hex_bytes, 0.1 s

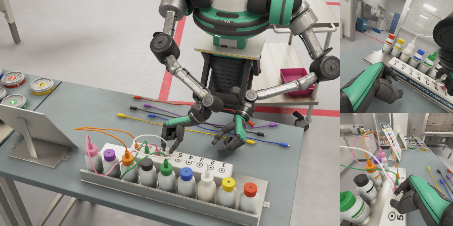R -38 977 979, -29 80 -52, -87 0 49, 3, tips 16 33 124, 16 58 126, 6 45 63, -10 43 56, -22 42 51. L 140 1014 1027, -81 50 -30, -35 1 94, 15, tips 15 -26 124, 15 -68 125, 6 -44 74, -10 -40 66, -22 -39 60. Base. Camera 1072, -2 64 77, 100 3 0

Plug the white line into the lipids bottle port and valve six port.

7F080281A7D28087E2FFF800800800800800800800800800800800800800800800800800800800800800D91800800800800800800800800800800800800800800800800800800
